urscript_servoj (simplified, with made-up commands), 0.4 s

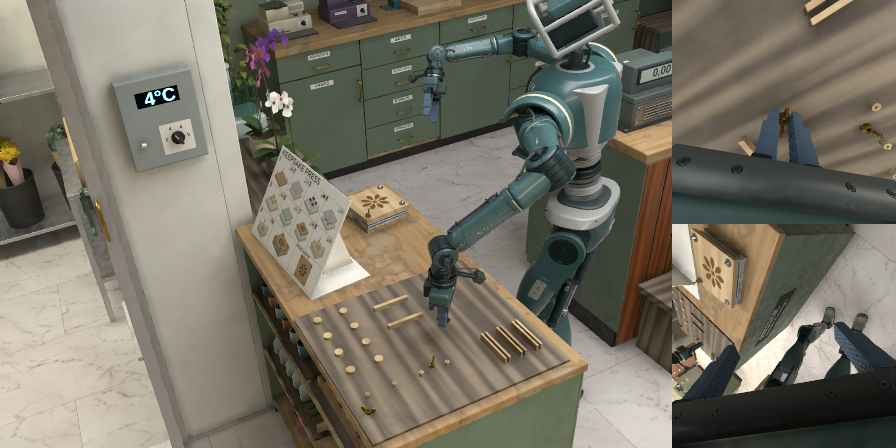R joints 92 34 -95 74 -54 74 -159, 525 -94 1070, -16 55 -82, 19 -80 -57, 110. L joints 67 122 -108 90 106 -53 -23, 91 663 913, 1 -2 -100, -28 96 -2, 13. Torso joints 471. Base. Camera -493 1814 2034, 51 -67 -54, -82 -56 -9
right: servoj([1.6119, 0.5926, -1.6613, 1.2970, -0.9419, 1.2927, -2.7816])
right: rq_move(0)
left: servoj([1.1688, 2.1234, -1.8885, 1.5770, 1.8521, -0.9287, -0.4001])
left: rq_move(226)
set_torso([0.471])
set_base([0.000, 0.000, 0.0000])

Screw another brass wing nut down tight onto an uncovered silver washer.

left: servoj([1.1197, 1.9947, -1.6880, 1.7025, 1.8374, -1.0876, 0.0171])
left: rq_move(255)
set_base([0.000, 0.000, -0.0001])
